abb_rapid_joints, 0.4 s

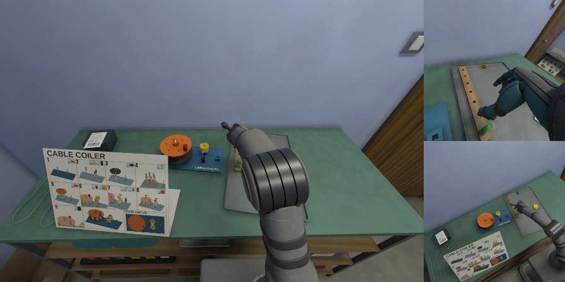R joints -30 25 -26 101 -41 27 112, 595 11 133, 38 19 -91, 47 -88 1, 38, tips 13 4 104, 12 74 105, 5 37 62. Torso joints 517. Base. Camera 23 157 675, 74 -1 -67, -2 -100 0
MoveAbsJ [-30.1,25.2,-25.6,101.3,-40.8,27.4,112.2], vmax, fine, tool0;
g_MoveTo 38.4;
Set_thumb [12.6,4.3,104.4];
Set_index [12.3,73.8,105.4];
Set_middle [5.0,36.9,62.0];
Set_torso [516.8];
Set_base [0.0,0.0,0.0];

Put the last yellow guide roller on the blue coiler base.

MoveAbsJ [-26.7,24.3,-25.5,101.8,-38.7,29.8,107.8], vmax, fine, tool0;
g_MoveTo 38.5;
Set_thumb [12.6,4.4,104.5];
Set_index [12.3,74.0,105.3];
Set_middle [5.0,36.3,61.7];
Set_base [0.2,0.1,0.0];
